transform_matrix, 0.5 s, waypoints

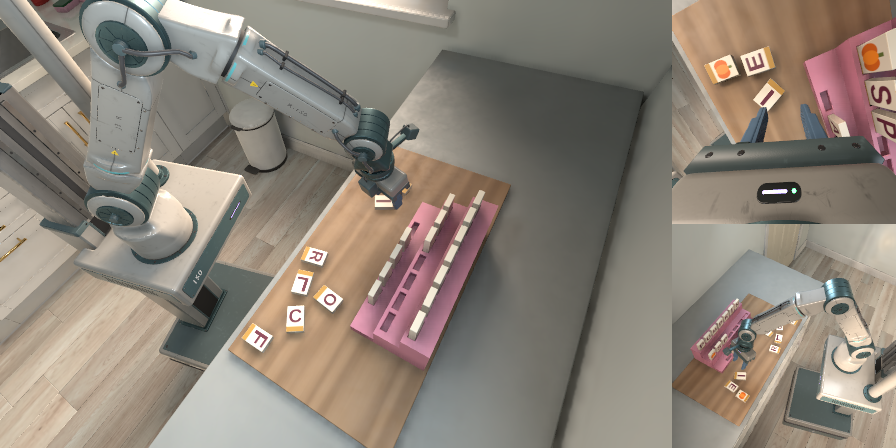R 566 195 90, 12 21 -97, 86 -52 0, 47. Base. Camera 670 -281 718, -26 50 -83, 95 30 -11
matrix: 0.503 0.855 0.124 0.566 0.829 -0.518 0.209 0.195 0.243 -0.002 -0.970 0.090; gripper: 0.047
base: 0.000 0.000 0.000

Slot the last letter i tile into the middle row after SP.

matrix: 0.765 0.343 0.544 0.538 0.275 -0.939 0.206 0.223 0.582 -0.008 -0.813 0.062
base: 0.000 0.000 0.001
